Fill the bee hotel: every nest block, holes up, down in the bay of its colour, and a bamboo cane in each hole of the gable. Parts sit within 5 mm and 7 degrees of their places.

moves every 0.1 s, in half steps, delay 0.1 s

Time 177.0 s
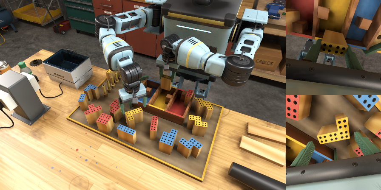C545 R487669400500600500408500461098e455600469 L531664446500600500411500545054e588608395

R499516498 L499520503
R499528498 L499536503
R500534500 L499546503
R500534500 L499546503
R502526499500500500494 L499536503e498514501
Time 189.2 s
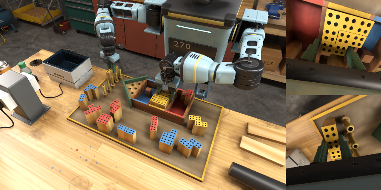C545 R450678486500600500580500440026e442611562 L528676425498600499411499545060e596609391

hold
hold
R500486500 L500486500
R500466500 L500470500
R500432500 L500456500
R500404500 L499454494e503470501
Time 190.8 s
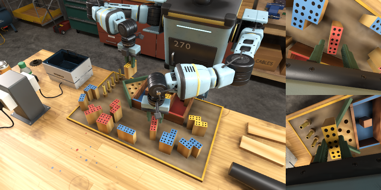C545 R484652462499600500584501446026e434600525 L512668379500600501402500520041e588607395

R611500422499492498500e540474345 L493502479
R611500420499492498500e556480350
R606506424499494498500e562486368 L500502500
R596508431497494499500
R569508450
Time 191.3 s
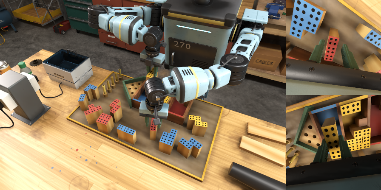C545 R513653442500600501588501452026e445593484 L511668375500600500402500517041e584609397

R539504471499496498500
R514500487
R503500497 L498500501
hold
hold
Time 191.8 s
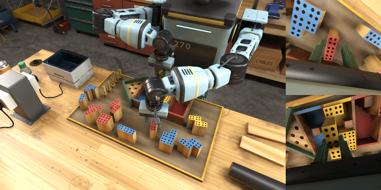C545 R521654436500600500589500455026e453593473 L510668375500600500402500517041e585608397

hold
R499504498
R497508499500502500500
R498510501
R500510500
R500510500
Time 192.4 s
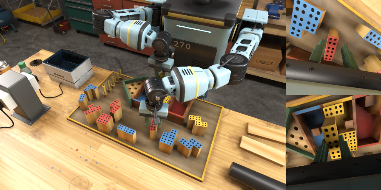C545 R520656436500600500589500454026e453594473 L510668375500600500402500517041e584608397

R500512500
R500512500
R502512499
R502510499
R502510499
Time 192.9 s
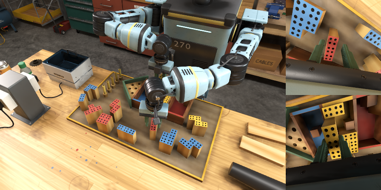C545 R521659436500600500589500454026e453596473 L510668375500600500402500517041e584608397

R502510499
R500512500
R500512500
R501510502
R501510502
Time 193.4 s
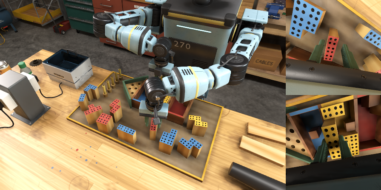C545 R521662436500600500589500454026e453598472 L510668375500600500402500517041e584608397

R500508500
hold
hold
hold
R500510500 L503508501
R500522500 L504518500
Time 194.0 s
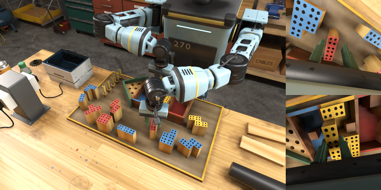C545 R521664436500600500589500454026e453599472 L511668375500600500402499517041e584608397

R501536502e500514496 L504530500
R501546502498500501500e500518496 L503536501
R501544502 L500534500
R500534500 L499524498500500500495
R498522501 L500516500
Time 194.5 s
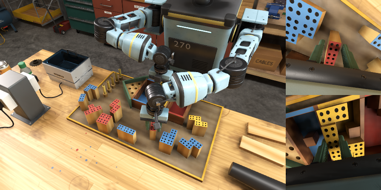C545 R521674436500600499589500454026e453603470 L511676375500600500402500517041e585612397

R500510500 L501508502
R500502500
L500502500
hold
R500500500500500500510 L500500500500500500479
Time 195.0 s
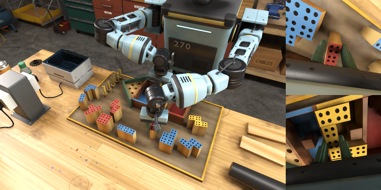C545 R521676436500600499589500454026e453605470 L511678375500600500402500517036e585614397

R500500500500500500506
hold
hold
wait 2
R500488500 L500490500
R500472500 L500480500
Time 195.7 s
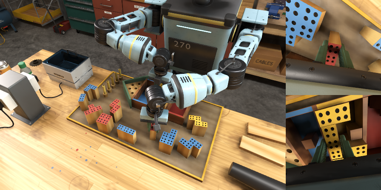C545 R521676436500600499589500454032e453605470 L511678375500600500402500517026e585614397

R497458499 L500468500
R493454499500502500500 L500458500
R472468497500508500500 L500444500
R445488495500516500537 L500434500
R412498490502528499500 L501424502499502498500e503454501
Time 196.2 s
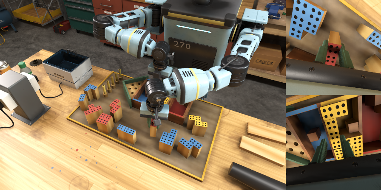C545 R518667436500600499588500452032e451600473 L511668375500600500402500517026e585609396

R389500488500536500500e453498575 L508420507e510450498
R377500487500540500500e457498579 L530442521500508500500
R376500485500540500500e466502573 L557472537500514500500
R381502485501538502500 L579492552502518499500
R386500487501536502500 L590498560502520499500
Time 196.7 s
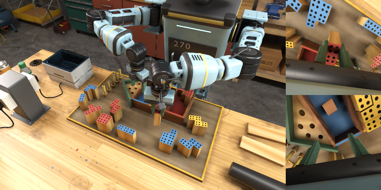C545 R489666433501600499568499426069e440601492 L517652380500600499403500523026e594599393

R384500488501536502500 L597500565502522499500
R379500486500538500500 L601500570502524499500e596492478
R374500486500540500500 L588500561502520499500
R372500486499542503500 L564502543502516499500
R372502485499540503500e498502505 L536514525
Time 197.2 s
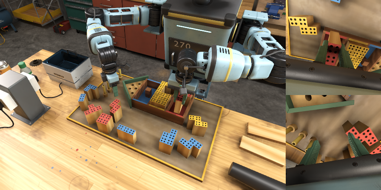C545 R457666429501600500538500407069e436603503 L542652396499600499409500541026e618597386

R373504484501540502500e501500493 L514532511502504499500
R381506485501538502500e503502483 L502538504
R392510486501534502500 L500536500
R422508490499524503500 L500520500
R455506494499514503500 L500508500
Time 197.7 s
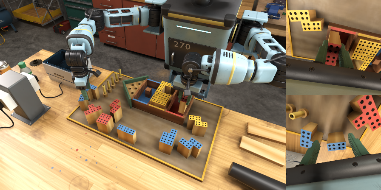C545 R424668426501600501503501400069e436604502 L546659400500600500411500546026e622601384

R482500495
hold
R501500497500500500500
hold
hold
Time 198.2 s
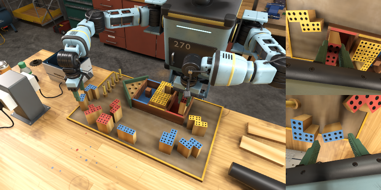C545 R418668425500600500496500400069e437605500 L546660400500600500411500546026e622602384

L499502503
L498506505
L499510507
L500510504
L499510503
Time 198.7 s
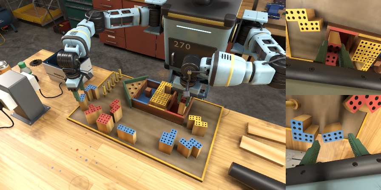C545 R418669425500600500496500400069e437605500 L546662401500600500411500545026e621603384

L501512502
hold
L500504500500498500500
hold
L500500500
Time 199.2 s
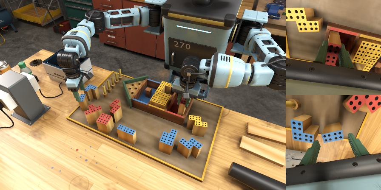C545 R418668425500600500496500400069e437605500 L546664401500600500411500545026e621604384

hold
R501504502 L500504500
R501512502 L499514498
R501524502 L499528498e496508502
R502534499 L499542498501500497500
R502536499 L501546497
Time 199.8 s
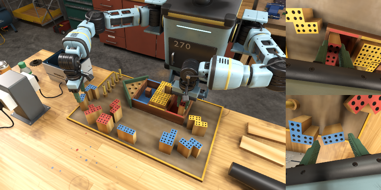C545 R418672426500600500496500400069e437606500 L546668400500600500411500545026e621605384

R501532502 L501544497
R500518500500500500495 L500528500
R500510500 L500514500
L500506500
hold
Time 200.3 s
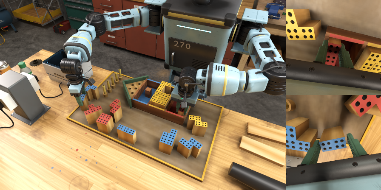C545 R418678425500600500496500400064e437609499 L546676400501600500411501545026e620610385

hold
R500500500500500500479 L501502502500500500510
L501502502500500500506
hold
hold
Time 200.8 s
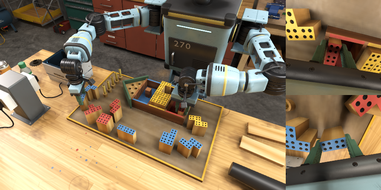C545 R418678425500600500496500400054e437609499 L546677400501600500411501545032e620610385

hold
hold
R500488500 L500488500
R500470500 L500474500
R500438500 L499458498
R500412500 L498450496
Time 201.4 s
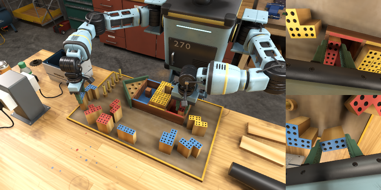C545 R418674426500600501496501400054e437608499 L546673400501600500411501545032e620609384

R502402499 L494462487
R510412502500502500500 L487484473500500500532
R535442504500506500500 L470498445500498500500e479494503
R563472508500508500500 L456500419500496500500e467498504
R592492513502512499500 L446502404498496501500e454506506
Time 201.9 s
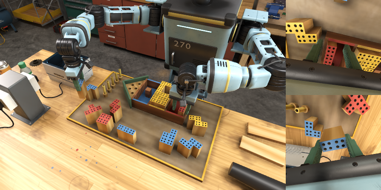C545 R424653426500600500493500400054e437599502 L541667391501600500410501544057e618605385

R615498515502516499500e498488519 L444506398499496503500e445512510
R625498517500518500500e499486512 L448508403499496503500e441512514
R629498517499518498500e501488502 L457508416498496501500e441510516
R627504518501516497500e504492489 L471512447
R627502518501516497500e508488479 L484504470498498501500
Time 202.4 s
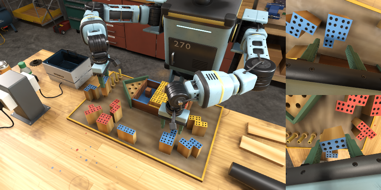C545 R455652430499600500479500402054e436597505 L529668368501600501409500541064e604607388

R629498517499518498500 L494498487
R629500517501518497500
R627500516502516499500 L500502500
R625500517502516499500 L499500498
R618500516500516500500e530480437
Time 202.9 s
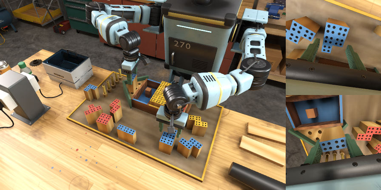C545 R489652435499600500464500407054e440593496 L528668365500600500408500540064e601608389

R608500514499516498500e534476440
R580500511499512498500e529484453
R547502507
R519518502502502499500
R504536500
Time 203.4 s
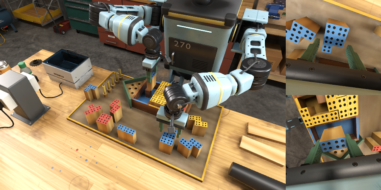C545 R510653437500600500455500411054e448589482 L528668365500600500408500540064e601608389

R500538500
R500528500
R501516502
hold
hold
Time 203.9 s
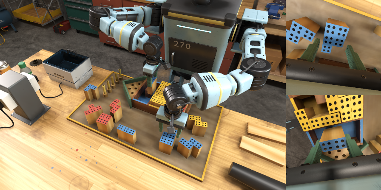C545 R510660437500600501454500411054e448593480 L528668365500600500408500540064e601608389

R499498498
hold
R501504497
R501508497500502500500
R501512497
R502512499
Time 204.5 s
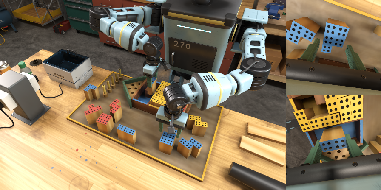C545 R510661437500600501454500411054e448594480 L528668365500600500408500540064e601608389

R500512500
hold
R500502500
hold
hold
R501510502 L500508500
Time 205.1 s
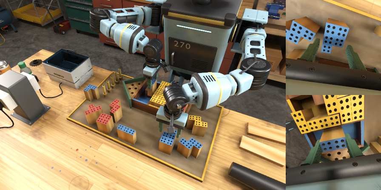C545 R511663437500600501454500411054e448595479 L528668365500600500408500540064e601608389

R501522502497500499500 L499518498
R501536502 L499530498
R500544500 L500534500
R500544500e501518493 L501532502
R500536500 L500524500500500500495
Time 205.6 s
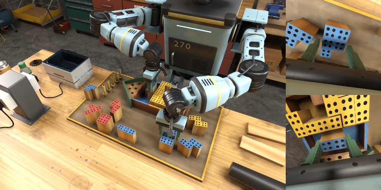C545 R511671437500600500454500411054e448599479 L528674365500600500408500540064e600611389

R500522500 L500516500
R500510500 L500508500
hold
hold
R500500500500500500510 L500500500500500500484
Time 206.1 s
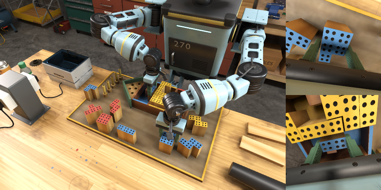C545 R511676437500600499454499411054e448602478 L528678365500600500408500540059e600613389

R500500500500500500506
hold
hold
hold
hold
R500488500 L500488500
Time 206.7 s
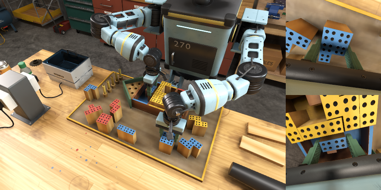C545 R511676437500600499454499411060e448602478 L528678365500600500408500540054e600613389

R500472500 L500470500
R498458501 L499436498
R494454496 L500412500e506452499
R476468487500498500500 L500402500e504444500
R452486472500498500509 L503412505500498500500e503452503
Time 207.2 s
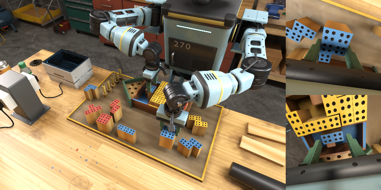C545 R510667436500600499454499411060e447598479 L528663365500600500408500540054e601607389

R424500454500498500500 L503444525500488500500e513470499
R405500438500496500500 L504470551500476500500e520480495
R397504431 L509496586502462499500e525490493
R397498424500496500500 L507492611500448500500e522484496
R399500421499496503500 L503498626502442499500e509486500
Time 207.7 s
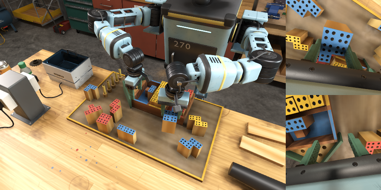C545 R487666422501600500456500410069e444599485 L529652379500600499402500519054e605599388

R401502416499496503500 L499502631504438498500e491488504
R403502410498496501500 L492500630502438499500e476486509
R410504410498496501500 L486498628502438499500e461482516
R421508415499496503500 L480500624502440499500
R434510425499496503500 L473498618502442499500
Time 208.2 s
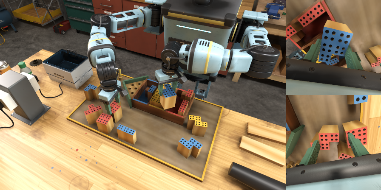C545 R461667400501600500460501409069e449602477 L527652413500600500407500463054e602595390

R455508446 L466498617502442499500
R476504467 L461500620502440499500e422482545
R491500485 L457500617502440499500e420480555
L456500609499444498500
L463496581500458500500
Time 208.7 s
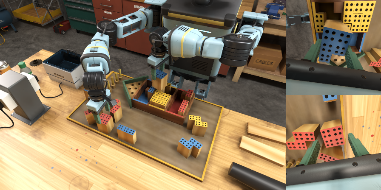C545 R453668390500600500461500408069e457606466 L516653444500600500440500420054e583591401

L477502550500474500500
L490514520503486501500
L496532506
R500500500 L500538500500500500500
L501532502
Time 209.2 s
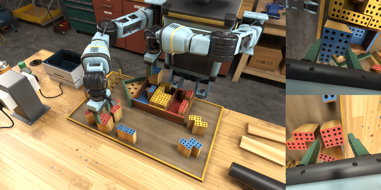C545 R453668389500600500461500408069e457606466 L512657454500600500455500411054e573591408

L500518500
L500506500
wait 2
L499500498
L496502495497500499500
L494504492495500498500
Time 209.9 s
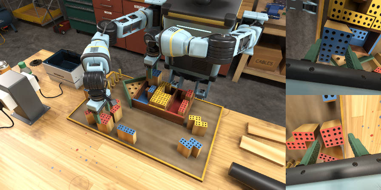C545 R453668390500600500461500408069e457606466 L512661454500600500454500411054e572594408

L494506492
L497508495497500499500
L499510498
L500510500
hold
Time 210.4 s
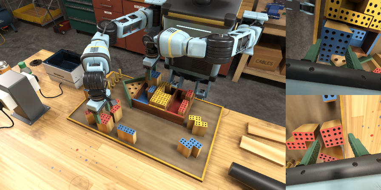C545 R453668390500600500461500408069e457606466 L511663452501600497454498411054e571594409

L500506500
L500500500
hold
hold
hold
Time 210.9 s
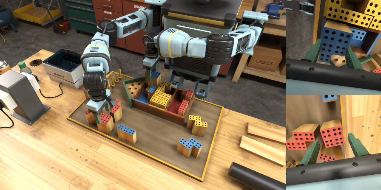C545 R453669390500600500461500408069e457606466 L511663452501600497454498411054e571595409

hold
hold
L500496500
L500492500
L500492500
hold
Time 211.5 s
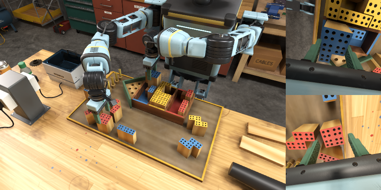C545 R453668390500600500461500408069e457606466 L511662452501600497454498411054e571594409

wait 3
L501500502
L501504502500498500500
L501508502
L500508500
L500504500
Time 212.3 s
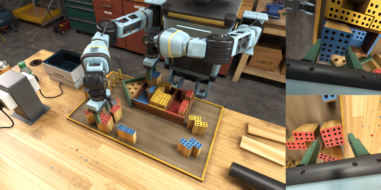C545 R453668390500600500461500408069e457606466 L511663452501600497455498411054e571595409

hold
hold
R500508500 L500512500
R499518503 L500522500
R499530503 L503542501499500498500
R500536500 L504562500
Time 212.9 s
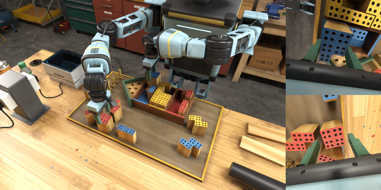C545 R452671390500600500461500408069e457606467 L510664453501600497455498411054e571595409

R501532497500498500500 L509568496497500499500
R503524497500498500495 L515568493
R502514495 L518568492
R502492495 L502480495500500500500
L504480494497502499500
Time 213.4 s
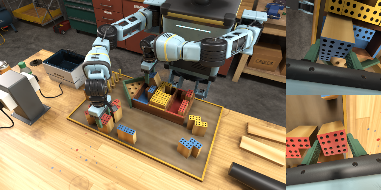C545 R452678390500600500462500408064e457611466 L509670454503600496455498411053e568599411

L499486498
hold
hold
L496498500
L492496502
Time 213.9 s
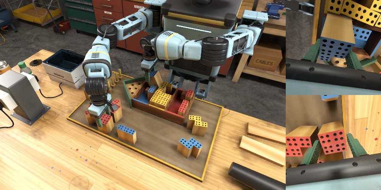C545 R452676390500600500462500408064e457610466 L509667453504600496455498411055e568598411

L488492503
L488486503e497506503
L490476502e498510501
L495464503
L499446503
